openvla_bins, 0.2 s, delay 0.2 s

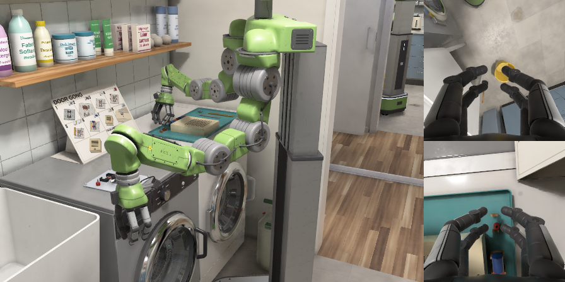R -256 -97 2234, -16 99 3, -86 -16 48, 23, tips 18 -19 147, 18 20 147, -18 19 146, -18 -19 147. L -204 247 1155, 5 96 28, 61 19 -77, 24, tips 18 20 147, 18 -20 147, -18 -20 146, -18 20 146. Base. Camera 1573, 0 -94 -34

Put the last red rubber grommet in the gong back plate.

128 128 128 129 129 127 46 128 128 128 128 128 128 128 128 128 128 128 128 128 128 128 128 128 128 47 128 128 128 128 128 128 128 128 128 128 128 128 128 128 128
